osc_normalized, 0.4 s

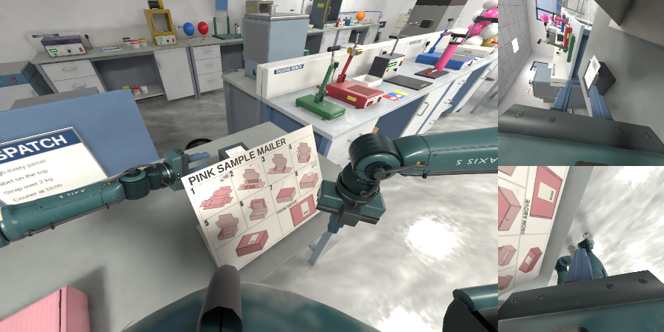R 317 -230 962, -1 0 -100, -42 -91 0, 0. L 581 85 969, 64 -73 -25, -16 19 -97, 34. Base. Head -6 42. Camera 113 -10 1359, 74 -8 -67, -11 -99 0

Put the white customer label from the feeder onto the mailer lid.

[0.000, 0.000, 0.000, 0.000, 0.000, 0.000, 1.00, 0.090, -0.161, -0.140, -0.046, -0.037, 0.000, 0.38, -0.001, 0.002, 0.000, 0.000, 0.000]
